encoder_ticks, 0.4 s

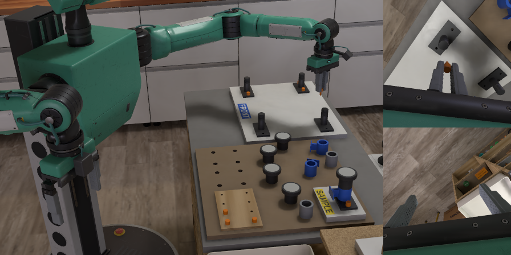R joints 8 110 7 110 114 -96 21, 424 -511 331, 0 0 -100, 0 100 0, 110. L joints 89 61 -84 73 -91 95 -17, 647 534 169, 0 -1 -100, -48 -88 1, 13. Torso joints 548. Base. Camera 1037 -1128 942, -42 77 -48, 89 46 -5
2135,3304,2126,3294,3347,951,2284,110,3062,2746,1094,2880,1007,3128,1854,13,548,0,0,2048

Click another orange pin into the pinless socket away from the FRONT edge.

2135,3303,2125,3295,3346,952,2284,110,3005,2748,1059,2828,1006,3037,1799,0,548,0,0,2048
